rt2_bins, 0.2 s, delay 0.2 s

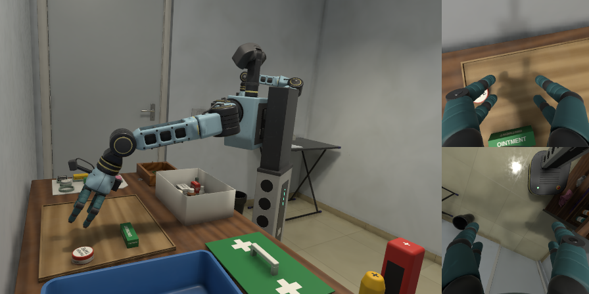R 262 -393 328, 0 0 -100, 0 100 0, 112, tips 19 -66 131, 19 66 131, -19 66 131, -19 -66 131. L 173 790 93, 32 32 -89, 74 -67 2, 62, tips 19 39 131, 19 -39 131, -19 -39 131, -19 39 131. Base. Camera -466 1237 439, 46 -87 -19, -87 -48 8

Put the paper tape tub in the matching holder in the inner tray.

0 128 128 128 128 128 128 0 128 128 128 128 128 128 128 128 128 128 128 128 116 140 121 131 127 127 113 128 128 128 128 128 128 128 128 128 128 128 128 128 128 128
